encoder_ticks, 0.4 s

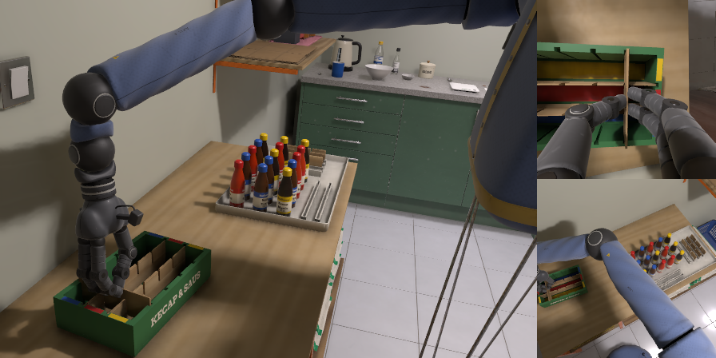R joints 83 -5 -110 61 -68 14 74, 778 227 94, -17 9 -98, 11 99 7, 0, tips 0 -10 176, 15 10 177, -15 11 177. Torso joints 921. Base. Camera 288 879 663, 26 -88 -39, -95 -31 7
2994,1990,795,2747,1272,2204,2895,0,0,-10,176,15,10,177,-15,11,177,921,0,0,2048

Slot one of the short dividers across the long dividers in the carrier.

2978,1984,786,2727,1281,2203,2877,0,0,-11,176,15,11,178,-15,12,177,921,0,0,2048
